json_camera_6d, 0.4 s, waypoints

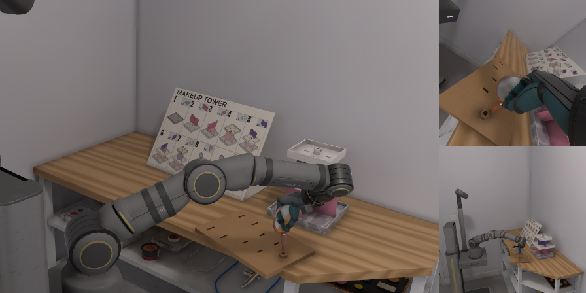R 164 201 1302, -16 89 42, -63 -42 66, 5, tips 12 27 105, 18 45 106, 4 45 105. Base. Camera 736, 6 -93 -36
{"arm": {"position": [0.164, 0.201, 1.302], "rotation": [-0.763, 0.161, -0.626, -0.627, -0.418, 0.657], "gripper": 0.005, "thumb": [0.012, 0.027, 0.105], "index": [0.018, 0.045, 0.106], "middle": [0.004, 0.045, 0.105]}, "base": [0.000, 0.000, 0.000]}

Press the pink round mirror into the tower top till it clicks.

{"arm": {"position": [0.158, 0.158, 1.287], "rotation": [-0.819, 0.131, -0.558, -0.554, -0.434, 0.711], "gripper": 0.000, "thumb": [0.013, 0.033, 0.104], "index": [0.017, 0.043, 0.105], "middle": [0.004, 0.044, 0.105]}, "base": [0.000, 0.000, 0.000]}
